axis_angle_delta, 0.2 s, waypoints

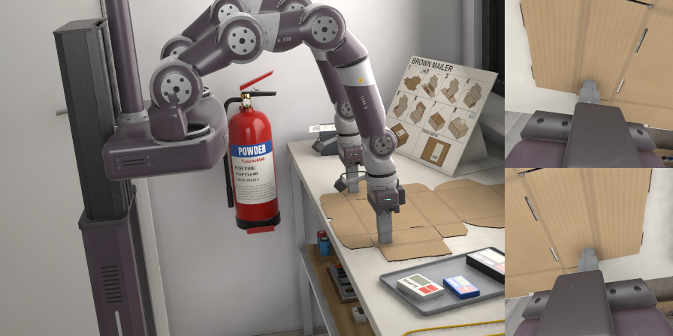R 473 -182 15, 1 0 -100, 1 -100 0, 0. L 467 161 15, 1 0 -100, 2 -100 0, 0. Base. Camera 160 -1659 676, 2 95 -30, 99 -6 -10

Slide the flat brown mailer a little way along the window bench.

right position: -1.6 0.4 -0.5; rotation: 0.30 0.78 -0.55 0.9; gripper: 0.0
left position: -1.3 0.5 -0.4; rotation: -0.25 0.69 -0.68 0.7; gripper: 0.0
